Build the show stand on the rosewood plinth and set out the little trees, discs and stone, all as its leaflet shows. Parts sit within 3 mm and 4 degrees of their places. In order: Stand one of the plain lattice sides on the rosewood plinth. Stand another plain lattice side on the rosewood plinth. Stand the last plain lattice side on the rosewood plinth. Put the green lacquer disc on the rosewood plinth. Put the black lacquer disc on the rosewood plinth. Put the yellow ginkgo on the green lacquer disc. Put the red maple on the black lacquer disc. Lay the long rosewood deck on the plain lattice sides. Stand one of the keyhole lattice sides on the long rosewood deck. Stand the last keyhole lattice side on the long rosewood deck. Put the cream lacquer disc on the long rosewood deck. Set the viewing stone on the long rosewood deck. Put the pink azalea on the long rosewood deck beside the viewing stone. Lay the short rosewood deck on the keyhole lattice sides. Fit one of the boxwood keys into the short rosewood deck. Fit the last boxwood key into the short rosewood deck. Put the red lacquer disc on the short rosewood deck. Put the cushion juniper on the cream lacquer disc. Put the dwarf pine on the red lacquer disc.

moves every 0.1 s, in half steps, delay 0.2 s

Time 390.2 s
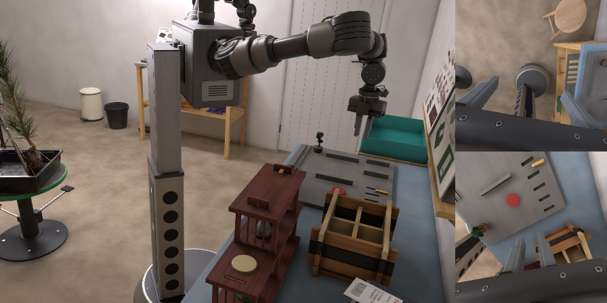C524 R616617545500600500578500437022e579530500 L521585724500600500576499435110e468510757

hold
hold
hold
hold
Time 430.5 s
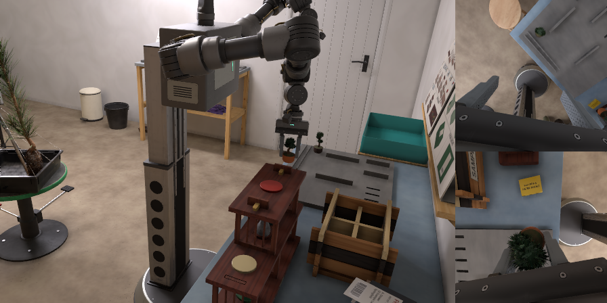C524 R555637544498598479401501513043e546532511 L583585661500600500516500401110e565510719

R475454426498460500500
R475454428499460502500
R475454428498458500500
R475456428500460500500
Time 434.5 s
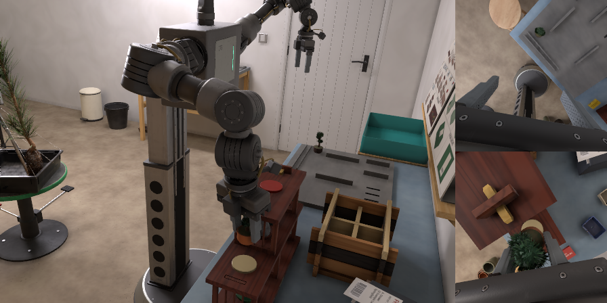C524 R511634419514598514571500430043e455550447 L583585660500600500516500401110e565510719

R500514502
hold
hold
hold
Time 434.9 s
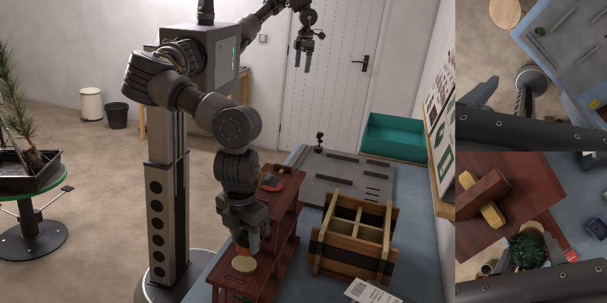C524 R511638419515598514571499430043e455551447 L583585660500600500516500401110e565510719

R500512500
R500524500502500501500
R500534500
R500534498e508522498
R498528500
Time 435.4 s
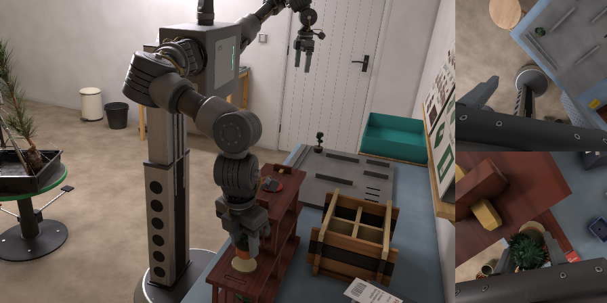C524 R511643419514598515571501430043e457553447 L583585660500600500516500401110e565510719

R498518500502502500500
hold
hold
hold
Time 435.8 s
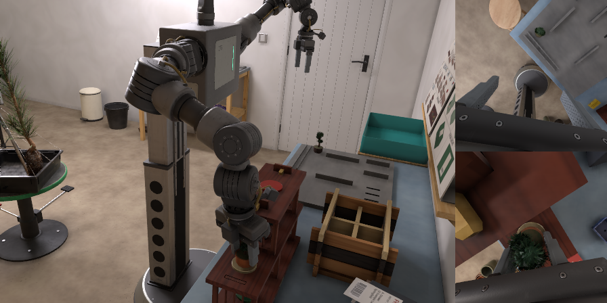C524 R511646418515598516571501429043e458555446 L583585660500600500516500401110e565510719

hold
hold
R498500500500500500515
hold
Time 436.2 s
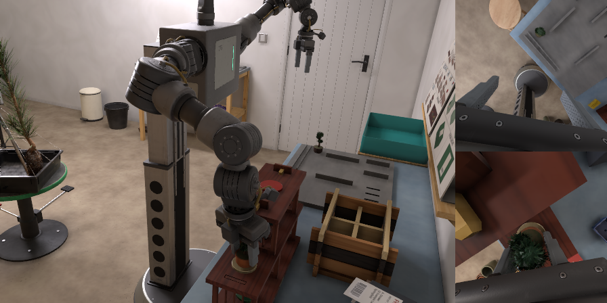C524 R511646419514598516571501429043e458555446 L583585660500600500516500401110e565510719

hold
R500500500
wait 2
R500486500
R500472500
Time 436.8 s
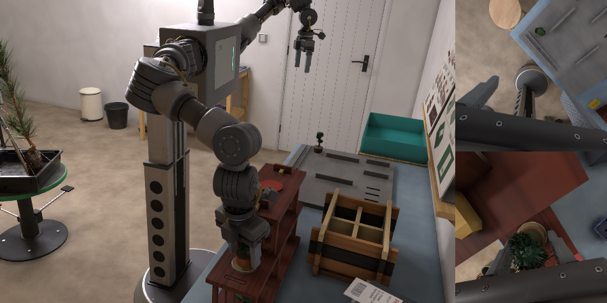C524 R511646419514598516571501429058e458555446 L583585660500600500516500401110e565510719

R500448500
R500432500
R502422500
R502420500
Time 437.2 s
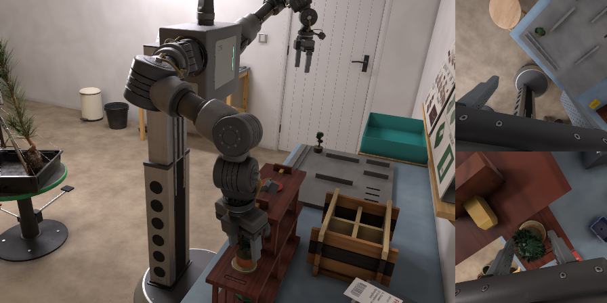C524 R510638418515598516571501429058e456553447 L583585660500600500516500401110e565510719

R500420500500498500500
R503420503498500500506e499462504
R515420517498502500500e504446507
R529424534499506502500e506444509
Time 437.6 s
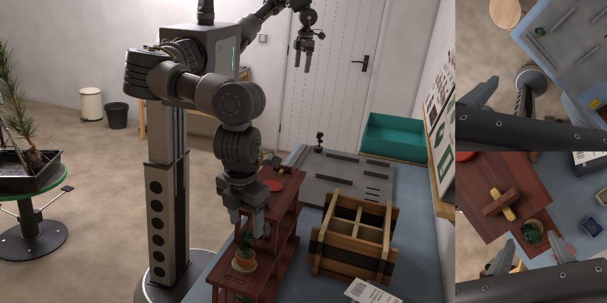C524 R511622418515598515571500429058e455547447 L583585660500600500516500401110e565510719

R548442560499510502500e512454507
R565462578497512505500e520470505
R576482588497514505500e532478504
R581490589497514505500
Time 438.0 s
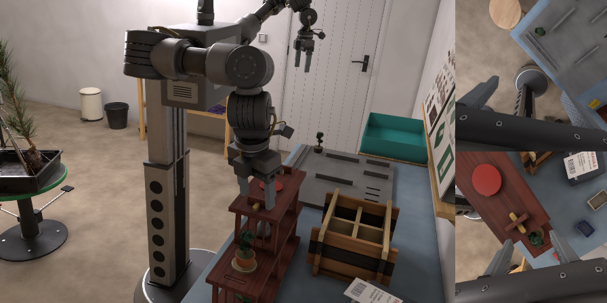C524 R519610429514598513566500425064e456538449 L583585660500600500516500401110e565510719

R579496591499516502500
R580496593499516502500
R577496592499516502500
R579496591499514502500
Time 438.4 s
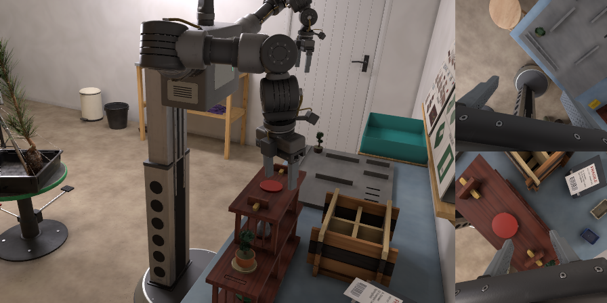C524 R534609446512599509558500419064e466534450 L583585660500600500516500401110e565510719

R579500591499514504500e586472523
R580504593499514504500e592472528
R577514590499514504500
R574526586499514502500
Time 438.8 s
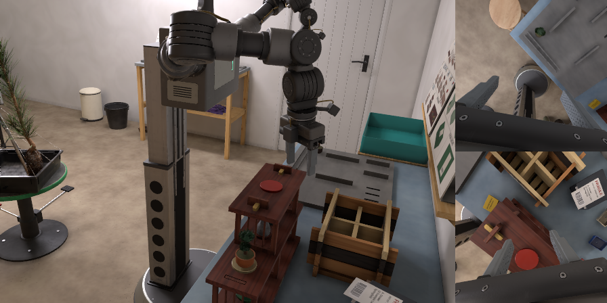C524 R550608464510599506550500413064e483529454 L583585660500600500516500401110e565510719

R568546582499514502500
R563564577499512502500
R557580568499512502500
R555588562499510502500
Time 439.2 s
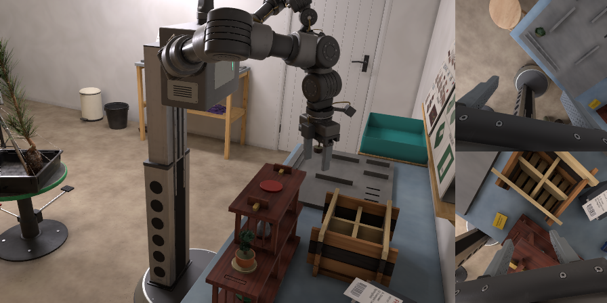C524 R565618482507600504541500409064e501531460 L583585660500600500516500401110e565510719

R552590559499510502500
R547586556499510502500
R542574549500508500500e562540540
R533560541500506500500e551534537
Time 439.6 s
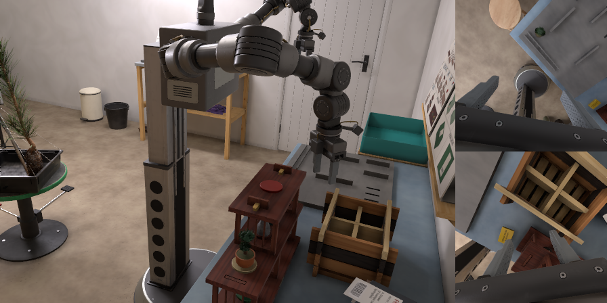C524 R575636493505600502534500406064e518541468 L583585660500600500516500401110e565510719

R523540527500504500500
R513524517
R506512507500502500500
hold
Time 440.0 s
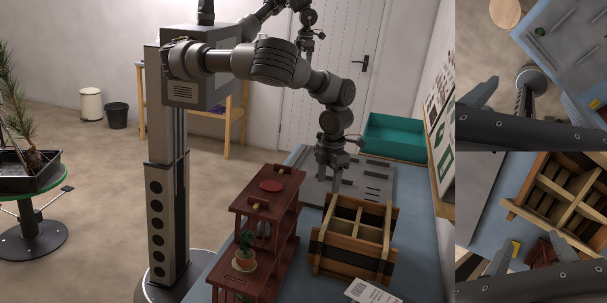C524 R579643499505600502532501405064e526546474 L583585660500600500516500401110e565510719

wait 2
R500498500
B500500505
B500500514
B500500526
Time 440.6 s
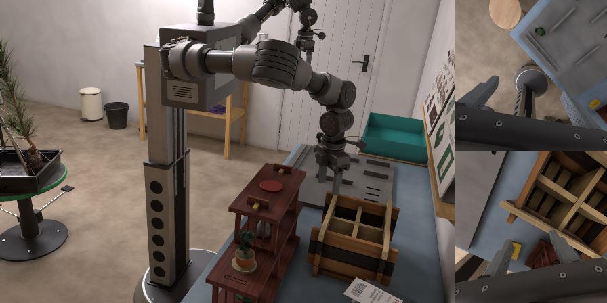C524 R580643499505600502532501405064e527547474 L583585661500600500516500401110e565510720

R501500504 L499500504 B500500537
B500500548
R501498506 B500500556
B500500564
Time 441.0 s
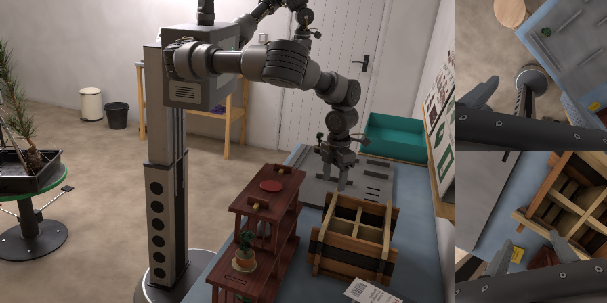C524 R588644508505600503539501408064e539547481 L578585669500600500524500403110e553510729

L499500502 B500500570
R500500500 B500500577
B500500581
B500500583
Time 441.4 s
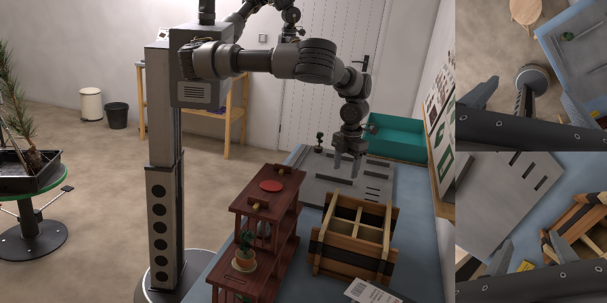C524 R605644533504600504555501417064e563547498 L565585690500600500542500409110e528510744

L498500500 B500500585
B500500585
B500500581
B500500580
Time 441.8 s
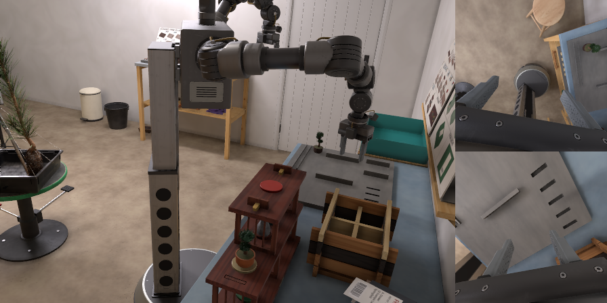C524 R620644572503600504576501434064e587547524 L540585713500600500564500423110e494510754

B500500573
B500500568
B500500560
B500500552
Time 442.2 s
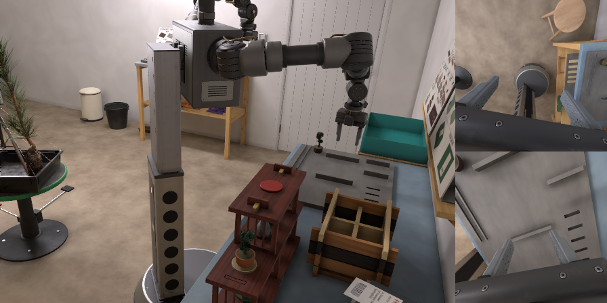C524 R624643602502600505587501450064e602547551 L518585725500600500578500437110e462510757

L501498498 B500500541
R501500496 B500500532
B500500522
R501500496 L503500497 B500500510
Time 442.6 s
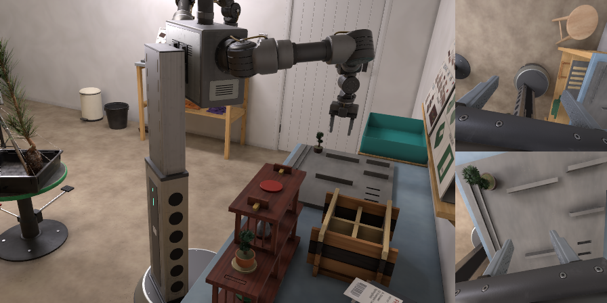C524 R623643626501600505593501464064e608547569 L500585731500600500586500449110e443510755

R501500496
hold
hold
hold
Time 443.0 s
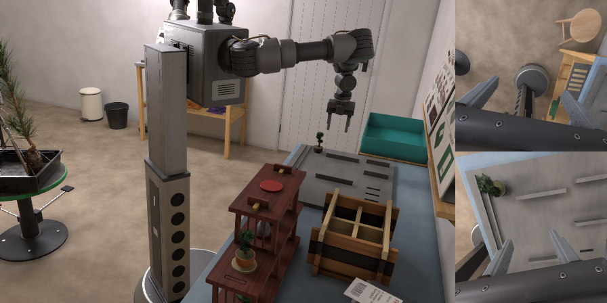C524 R623643628501600505594501465064e609547571 L498585732500600500587500451110e441510754

hold
R496500509
R495504522498502500500
R491508544498506500500
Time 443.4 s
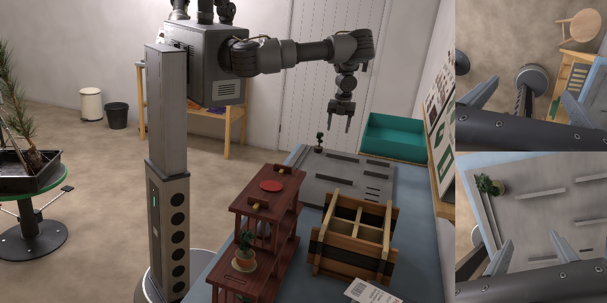C524 R623643628501600505594501465064e609547571 L498585732500600500587500451110e441510754

R487512563498510500500
R482516583496512501500
R478522590496512501500
R476526593496512501500
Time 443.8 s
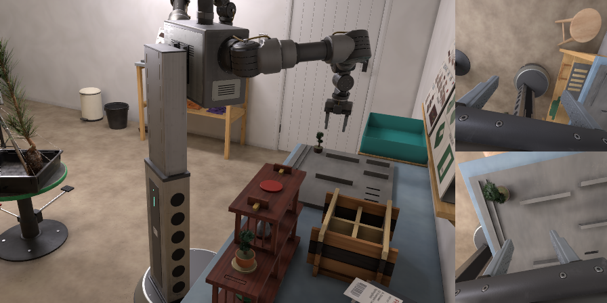C524 R621645637501600504592501461064e607549583 L499585731500600500587500451110e441510754

R481528585496510501500
R485524570498508500500
R487520555498508500500
R492512535
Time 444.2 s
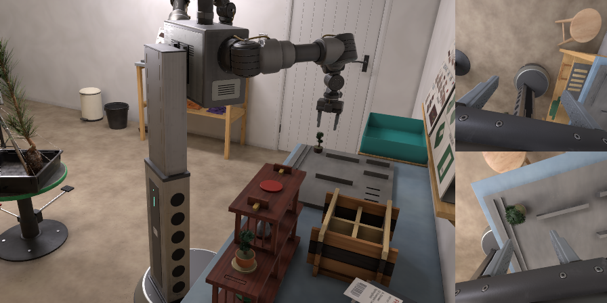C524 R616651656500600500589501454064e601555602 L499585732500600500587500451110e441510754

R493508522500504498500
R498504509
hold
R502500500
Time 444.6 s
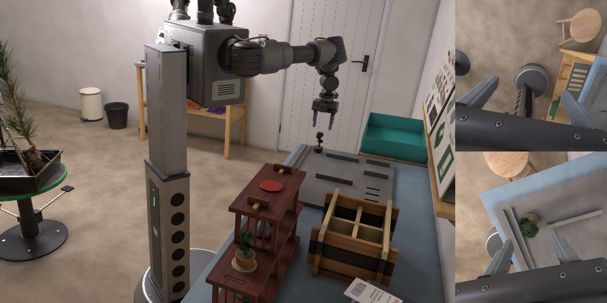C524 R615653661500600500587500451064e598558608 L499585732500600500587500451110e441510754

hold
hold
R498510500
R499524502
R499538502
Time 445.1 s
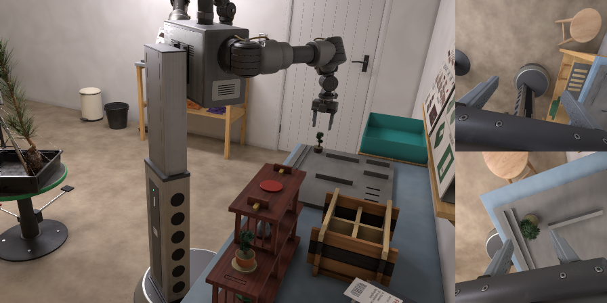C524 R615653661500600500587500451064e598558608 L499585732500600500587500451110e441510754

R499544502500498502500
R500546500
R500542500
R500542500
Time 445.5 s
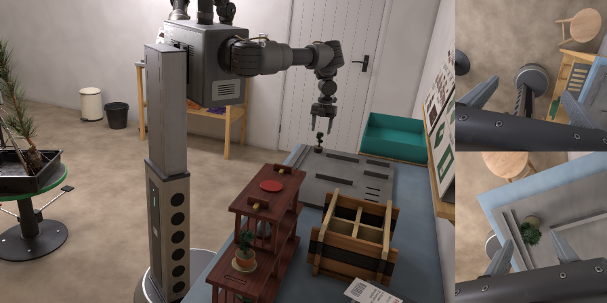C524 R615660662500600500587500452064e596564610 L499585732500600500587500451110e441510754

R500540498
R500542498
R500540500
R498542500
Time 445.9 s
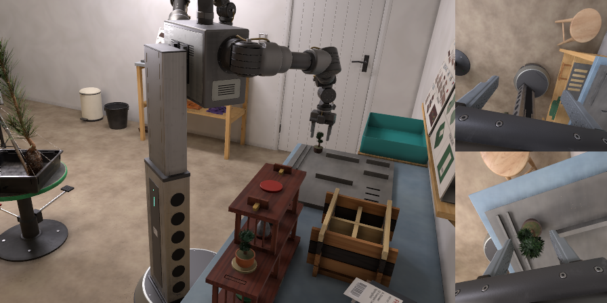C524 R615670662499600500588500452064e595570612 L499585732500600500587500451110e441510754

R498540500
R500534500
R502524500
R500514500
